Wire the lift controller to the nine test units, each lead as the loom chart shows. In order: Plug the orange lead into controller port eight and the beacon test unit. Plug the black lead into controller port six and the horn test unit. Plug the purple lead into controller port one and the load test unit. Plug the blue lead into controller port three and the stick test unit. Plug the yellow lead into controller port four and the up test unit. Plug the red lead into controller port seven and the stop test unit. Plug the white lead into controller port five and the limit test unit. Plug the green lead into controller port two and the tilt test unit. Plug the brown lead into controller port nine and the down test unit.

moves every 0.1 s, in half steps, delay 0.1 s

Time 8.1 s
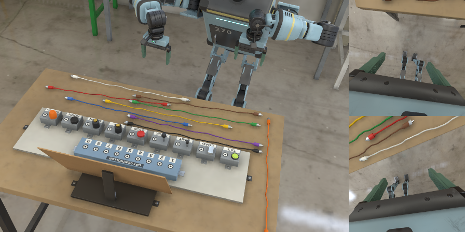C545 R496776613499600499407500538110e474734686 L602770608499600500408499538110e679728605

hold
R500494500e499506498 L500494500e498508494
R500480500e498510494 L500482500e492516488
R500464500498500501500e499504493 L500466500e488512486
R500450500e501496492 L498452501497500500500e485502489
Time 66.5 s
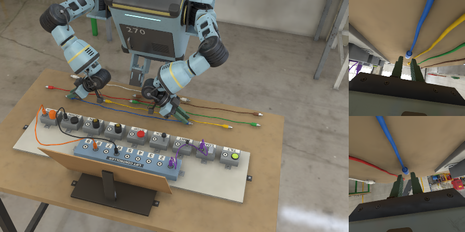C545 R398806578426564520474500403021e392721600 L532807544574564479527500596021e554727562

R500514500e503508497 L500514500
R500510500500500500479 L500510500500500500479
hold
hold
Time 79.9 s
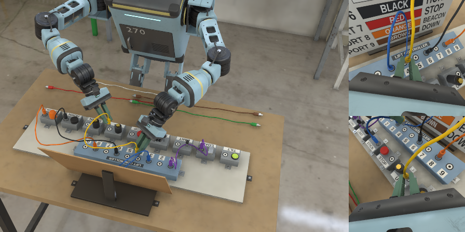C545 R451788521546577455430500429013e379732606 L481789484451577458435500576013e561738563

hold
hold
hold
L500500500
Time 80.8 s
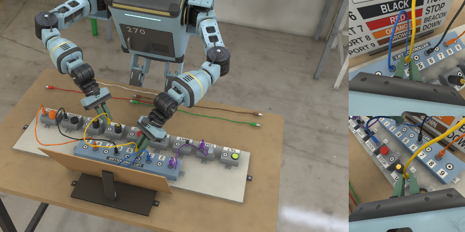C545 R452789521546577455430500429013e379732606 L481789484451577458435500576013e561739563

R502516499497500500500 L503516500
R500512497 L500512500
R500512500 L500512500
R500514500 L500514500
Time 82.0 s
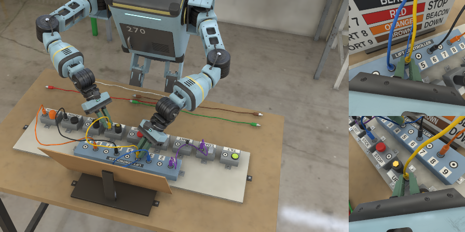C545 R452794521546575453430498429013e379736606 L482794484449575457435499576013e561742563

R502496499 L499504498
hold
hold
L499496498
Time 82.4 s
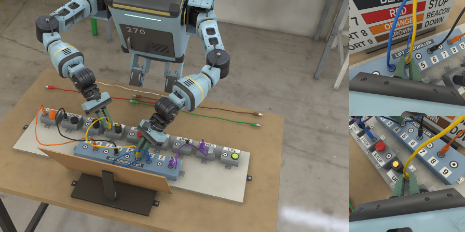C545 R452794521546576454430499429013e380736606 L482794484450576459435499576013e561742563

L499490498
L499484498e500484500
L498476501
L495478504
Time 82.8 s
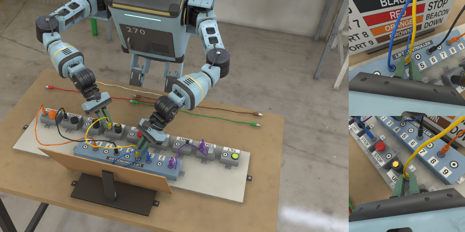C545 R452794521545576454430499428013e380736605 L481791484450576459435499576013e561739563

L492488509
L489490512
L490494513
L493498511
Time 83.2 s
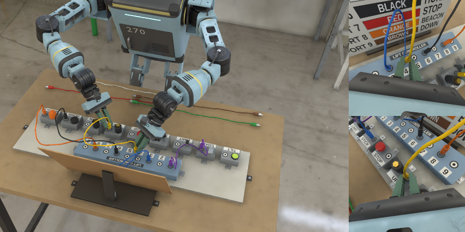C545 R452794521545577454430499428013e380736605 L479788486451576459435499576013e562738563

hold
hold
L500500500
hold
hold
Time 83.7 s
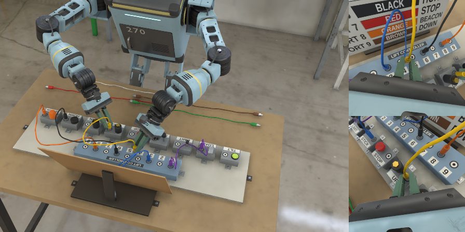C545 R452794521545577454430499428013e380736605 L479788486450576459435499576013e562738563

hold
L501490502498500501500
L501476502498500504500
L503468497
L506470495498500501500
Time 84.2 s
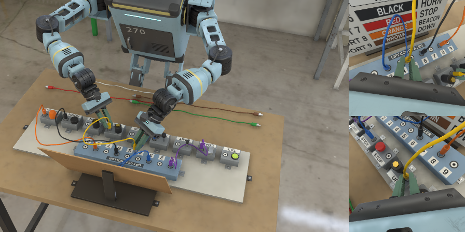C545 R452794521545577454430499428013e380736605 L479784486449575458435498576013e563736563

L509478489
L512490487
L511504488
L509512489
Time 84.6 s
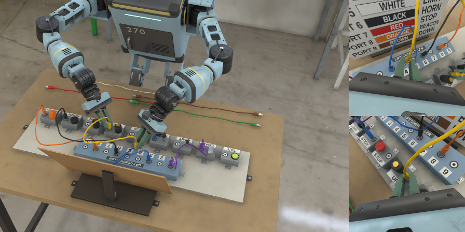C545 R452794521545577454430499428013e380736605 L481782484449575458435498576013e563736563

L506514492
L505512496
L501508502
L501504502
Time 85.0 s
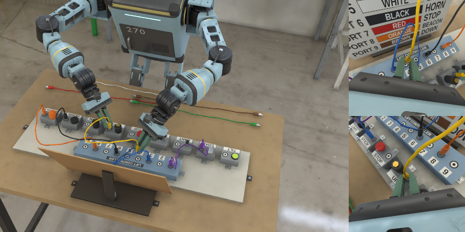C545 R452794521545577455430499428013e380736605 L482784483449575458435499576013e563737563

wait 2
L500500500
hold
L500502500
L498512501502500499500
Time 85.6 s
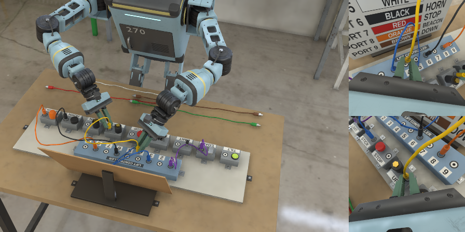C545 R452794521545577454430499428013e380736605 L482785483449575458435499576013e563738563

L495524504503500497500
L497528505503500497500
L498524504e497504500
Re500492500 L498520501e497502500
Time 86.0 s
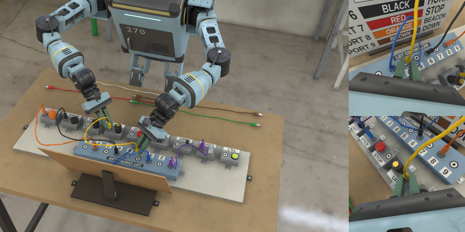C545 R452794521545577455430499428013e380736605 L482790483450576459435498576013e561739563

L498516501
L500512500
L501514502
L501516502
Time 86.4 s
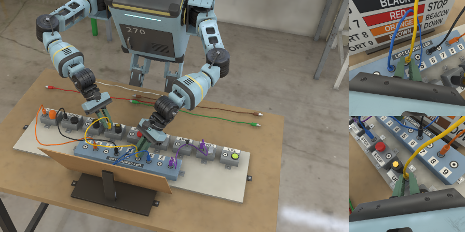C545 R452794521545577455430499428013e380735605 L481793483450576459435498576011e561740563

L503522503
L504528505
L504534505
L504534505
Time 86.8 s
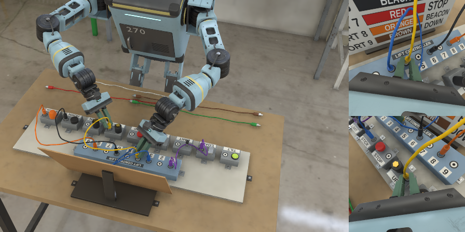C545 R452794521545576454430499429013e380735605 L482794484449575458435498576013e561742563

L503528503
L501512502
L501502502
L501500502
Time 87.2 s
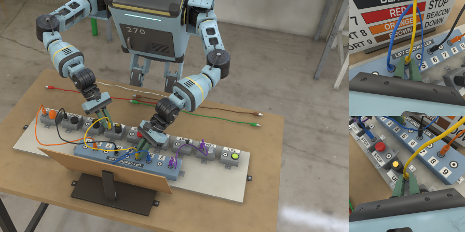C545 R452794521545576454430499429013e380735605 L481795483449576458435498576013e561742563

hold
hold
L500502503494500505500
L500504503489500512500
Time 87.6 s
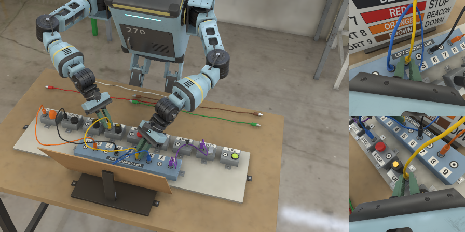C545 R452794521545577454430499428013e380735605 L482795484449575457435499576013e562742563

L500510503492500509500
L500512503
L498506501
L498500501
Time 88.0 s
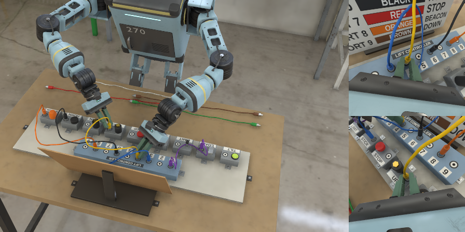C545 R452794521545577454430499429013e380735605 L482795484446570454434499576013e565744564

L497498500
hold
hold
R500496500499500498510 L498498501500500503510
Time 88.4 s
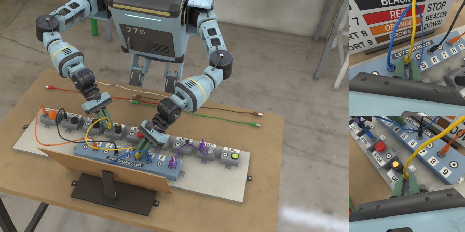C545 R452794521545577454430499429013e380735605 L482795484446571455435499576013e564743564

hold
L500500500
hold
R491490508 L505486506
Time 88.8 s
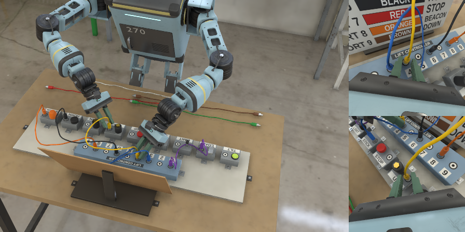C545 R452793521546576454430499428023e380735605 L481795484446571455435498576023e564744564

R480460520 L518460519e538468507
R464434535501500502500 L532436538500500497500
R447424552502498506500 L536426558500502494500
R434428564508496512500e443446556 L537430571504506486500
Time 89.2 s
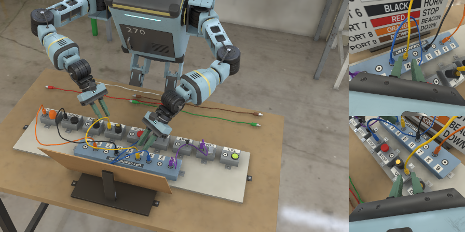C545 R445782528545577455430498428023e371728612 L487783491447572455435499576023e575735566

R425438572512492521500e455444552 L536438582508512475500
R421452577517488533500e465446548 L534452589511516464500
R417464581522486539500e472452542 L532464593515518456500
R415474580522486542500e481454537 L528472595515520450500e497468503
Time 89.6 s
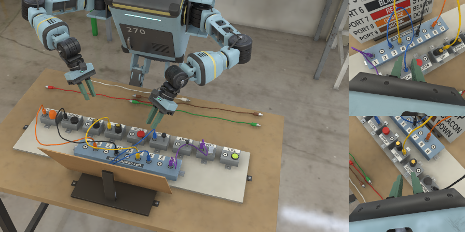C545 R428770544530589466437492423023e363716623 L495772510462585464444509582023e582724570

R415486580523486543500e486460533 L526484593515520450500e480452498
R418492577523484543509e491464529 L523490588515520450509e470442499
R422498574525484542500e495470522 L520494585515522450500e464450494
R422506572525486545500e497474518 L518504587516522447500
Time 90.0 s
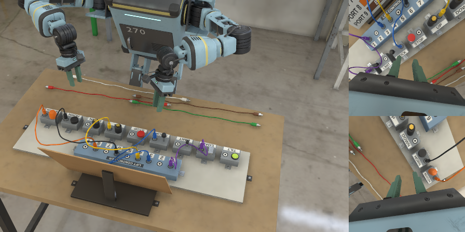C545 R410769560503598483448487415032e360709630 L500770529490597477462518591032e577714570

R424510568525486545500 L519506584514520449500
R426514568523486543500 L516512581515520450500
R428518566523486543500 L515516579515520450500
R431526564523486543500 L515522576514520449500
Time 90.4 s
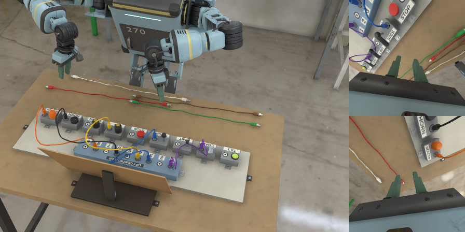C545 R395771575473596498461487409032e359706633 L504772546523596486483519597032e567709568

R432532563525484545500e503494500 L512528573514520449500e424486488
R435538560523486543500e505498493 L511536572515520450500e411478497
R439542557523486543500e505506488 L511540569515520450500e402484499
R442556555523486543500e509520477 L509552563514520451500e392496500
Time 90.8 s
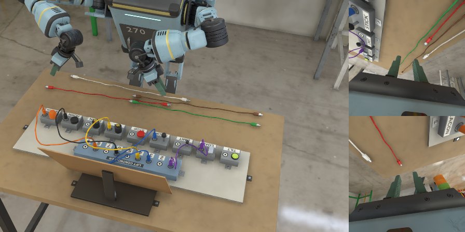C545 R381779587444583509474493404032e359707632 L507780562555582489504511599032e549706566

R446568548522486542500e513530466 L508568556512520453500e388526498
R460572536517488533500e515536461 L508572543510516463500e410548495
R475568524510492521500e511540467 L505568527506508476500
R489550512503498510500e509530477 L502550512504504489500
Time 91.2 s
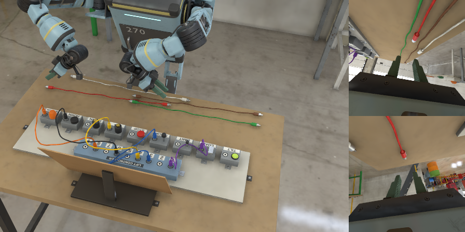C545 R372794595425565512483500401032e361714625 L508794571575565486517501599032e529714566

R498528504 L501528504
R501512502 L501512502
hold
hold
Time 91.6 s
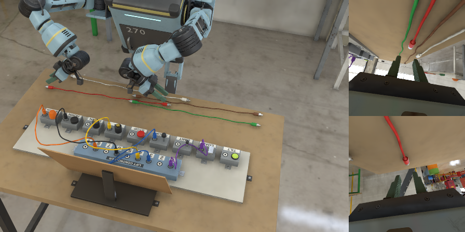C545 R372798596424564513483500401032e362716623 L508798572576564486518500598032e528717566

hold
R497506497502498499494 L498520504498500501489
R498514494500498500489 L498540507
R498522494 L500544506
R498526494500498500500 L500536503501500502496
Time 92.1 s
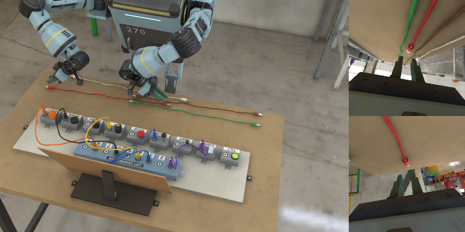C545 R371800595424564512484500401021e363718623 L508804573575564486518500598021e526722565

R499530496 L500526503
R499532496 L500516500500500500500
R499528498 L500508500
R500520500e499520498 L500504503
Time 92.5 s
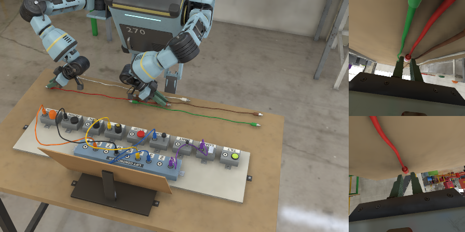C545 R371806594424564512485500401021e363722621 L508809573575564486518500598017e526725565

R501514502e494524502 L500506503
R500510500500500500479e493518504 L500510500500500500483
Re495514504
hold
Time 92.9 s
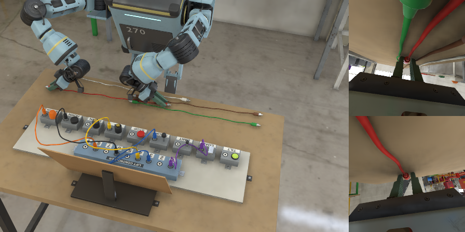C545 R371809594424564512485500401014e362726621 L508810574575564486518500598014e525726565

hold
R500496500 L500498500
R503468500500502497500 L499470498500498503500
R509434495496504495500 L497434497497496505500
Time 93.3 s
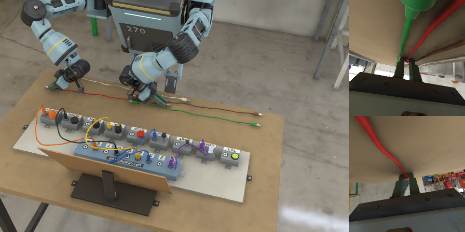C545 R371808594424564512485501401013e362724622 L508809573575565487518500598014e526724565

R524408488488510489500 L494408490492490515500
R540398479480516480500 L487402482488482526500e556418505
R555398469474522472500 L481406471482476534500
R566410460470526471500e503454516 L477418467480472538500
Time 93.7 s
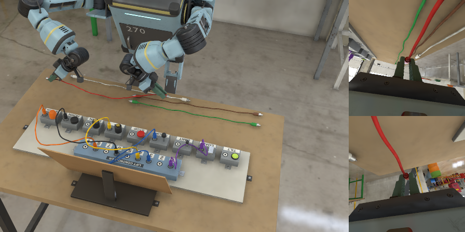C545 R377788591433574510476492403013e359714629 L506790570566574488507509599014e537708566

R573424454468528469500e511462504 L475432461480472541500
R578436450469528466500e514468498 L474444457480472541500
R579446448469526466500e513480494 L472456455477472541500
R580452443467526468500e515488487 L470462455477472541500
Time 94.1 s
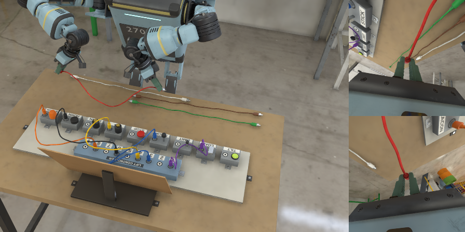C545 R393772581455589503453479414013e362706629 L500776562544589488481523596014e550700569

R582464439467528468500e517492483 L471474454477472541500
R582470436467528468500e520492480 L470478452478472542500e542490509
R584476432467526468500e520496478 L469484451478472542500
R584482429466526466500e522504473 L469488448477472541500
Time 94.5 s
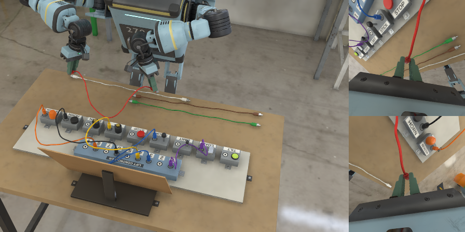C545 R411764568476596487432474432013e366705624 L494770552519596479454528584013e559698571

R583492422466526466500e524510469 L469498448477472541500
R584496416467526468500e527516464 L468500446478472542500
R581502410467526468500e530520461 L468504446478472542500
R577514406467526468500e536522459 L468512446478474539500
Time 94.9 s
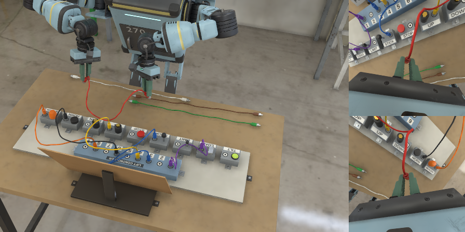C545 R429762551495594467414479453013e372708616 L487769540496594465429522567013e565701570

R572522399470524471500 L469520448479476537500
R565528398471522472500 L470524449480476535500
R557534394474520475500 L471530451482478531500
R548544393476516478500 L474536454484482527500
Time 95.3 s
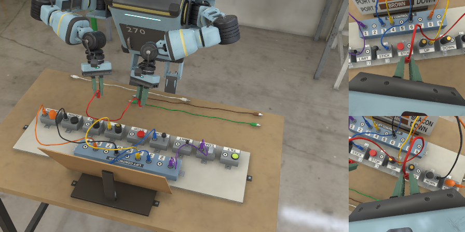C545 R445766530508585448404491472013e382715606 L480773529479584450414509550013e565708568

R537552392481512484500e560550457 L477540457487486522500
R526558394485510489500 L479542463492490515500
R515560398 L483542467
R506564405 L486544475
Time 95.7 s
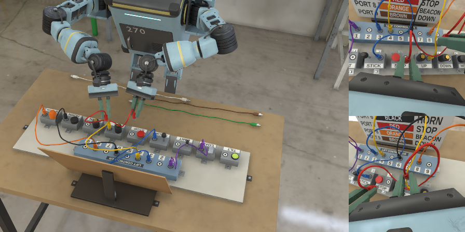C545 R452777507512577438402500481013e396727598 L475781521473577442409500541013e562716565

R498556420 L489536481498500501500
R494548440 L494530487e488516495
R493530464 L498518494
R494514484 L499506498
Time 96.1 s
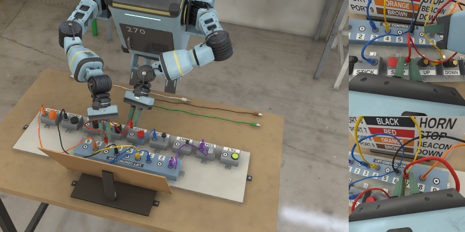C545 R453787492512577437402500481013e409737594 L473789517473576442409499541013e559720564

R498504494498500501500 L499500498
hold
hold
R497500500
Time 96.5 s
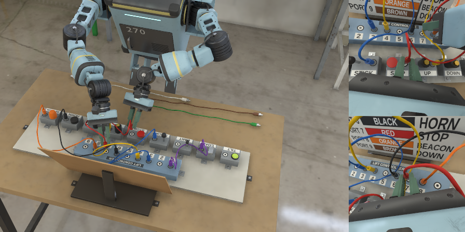C545 R452788490512577437402500481013e410738594 L473789516473576441409499541013e559720564

hold
hold
hold
R497500500
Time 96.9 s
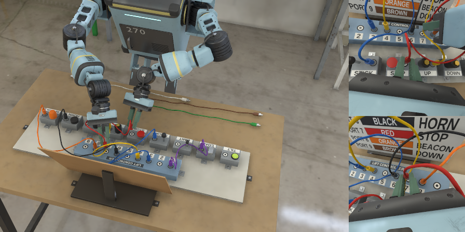C545 R452788490512577437402500481013e410737594 L473789516473576441409499541013e559720564

hold
hold
hold
R500506500499500498500 L501506502502500499500
R501512502497500500500 L503512503503500500500
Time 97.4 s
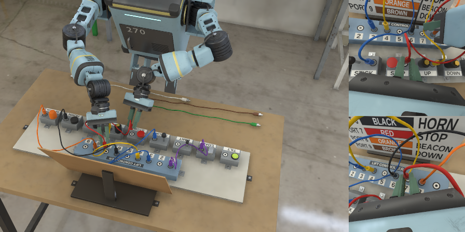C545 R452788490512576437402500481013e410738594 L473789516473576441409499541013e559720564

R501514502497500500500 L501516502
R502512499 L501512502501500502500
R500512500 L500512500
R500514500e503500500 L500514500
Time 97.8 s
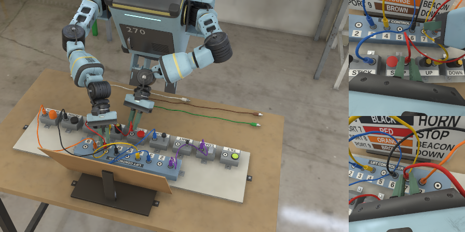C545 R452791490512575436402500481013e409739594 L473792517473577443409498541013e559722563

R501516502 L501518502
R498522501 L501522502
R498528501 L501526502
R498532501 L501530502
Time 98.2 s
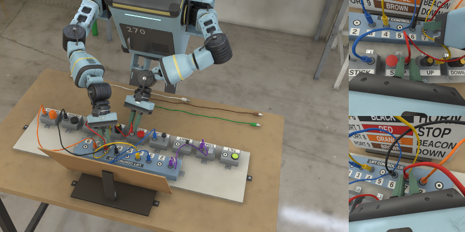C545 R452792491513574434402500481013e409740594 L473794517472576441409498541013e559724563

R498532501 L501530502
hold
R497518500 L500510500
R499508498 L500498500e496486501
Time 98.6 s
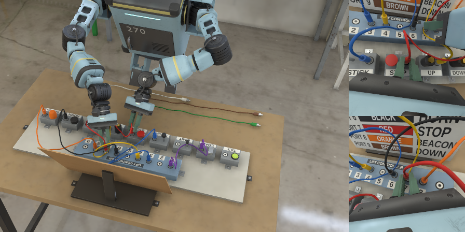C545 R452793491513573433402500481013e409740594 L473795517472576441409498541013e559725563

R499506498 L500496500
hold
R499506498 L500496500
hold
